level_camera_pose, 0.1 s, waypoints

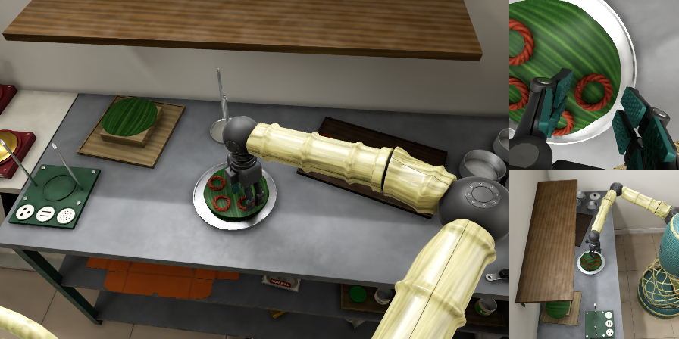R -55 885 620, 0 100 1, 56 0 -83, 58. Base. Camera 958, -3 78 62, 100 4 0
R486721405500600501556500417058 B500500500

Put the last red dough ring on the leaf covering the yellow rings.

R496719415500600501546501411058
